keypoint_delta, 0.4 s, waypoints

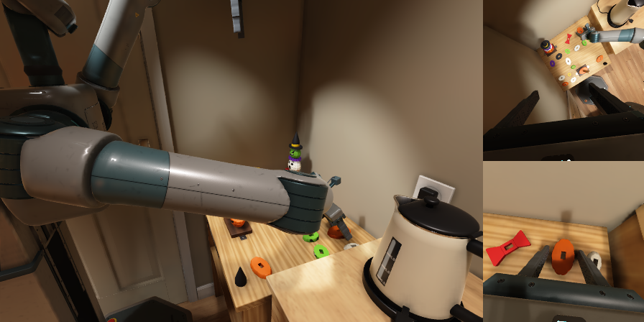R 354 559 659, 54 83 16, 29 0 -96, 73. L -3 -136 912, 7 100 -1, -9 0 -100, 128. Base. Camera 577, -1 38 93, 100 3 0

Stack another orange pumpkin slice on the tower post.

R501500499503500483493501521 L501500500499500499497500499 B500500500
